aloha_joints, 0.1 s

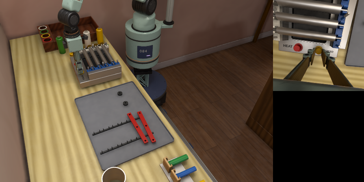R joints 45 33 116 0 31 -152, 504 -474 84, 0 0 -100, 96 29 0, 29. Torso joints 34. Base. Camera 1701 -249 980, -73 8 -68, 11 99 0
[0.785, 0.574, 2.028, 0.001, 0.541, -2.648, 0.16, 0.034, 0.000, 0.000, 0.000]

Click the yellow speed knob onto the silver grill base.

[0.785, 0.581, 2.031, 0.000, 0.531, -2.647, 0.00, 0.034, 0.000, 0.000, 0.000]
